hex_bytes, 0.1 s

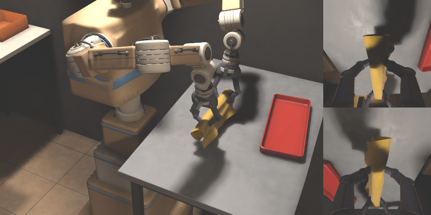R 150 887 1149, 10 98 18, -87 0 49, 23, tips 0 -18 145, 0 21 146. L 232 888 1293, -10 98 -18, 87 0 -50, 23, tips 0 19 145, 0 -20 146. Base. Camera 984, -1 58 81, 100 1 0

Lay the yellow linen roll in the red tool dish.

800800800800800800F028008008008008008007FB800801800800800F0A80080080080080080082181080B
